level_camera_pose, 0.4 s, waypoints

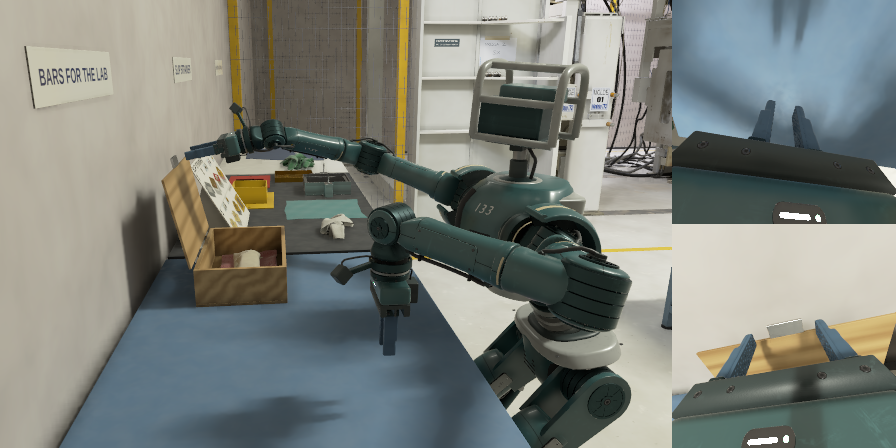R -365 215 1418, -97 20 -10, -10 0 99, 83. L 85 451 848, -1 100 0, -9 0 100, 26. Base. Camera 563, 0 28 96, 100 0 0
R409554604403520490490500599083 L521613462499600500491500600026 B500500500

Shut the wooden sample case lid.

R396556603403520490490500599080 L521613462499600500491500600025
